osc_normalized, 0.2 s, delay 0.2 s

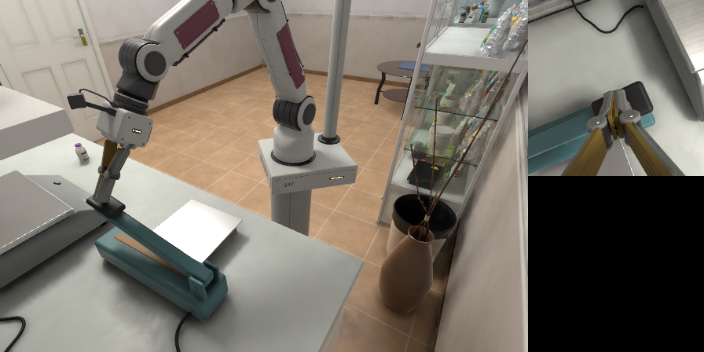R 412 -511 185, 34 -46 -82, -80 -60 0, 0. Camera 936 -266 540, -81 13 -57, 19 98 -3

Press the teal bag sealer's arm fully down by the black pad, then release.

[-0.117, 0.146, 0.180, 0.000, 0.003, 0.001, 0.16]
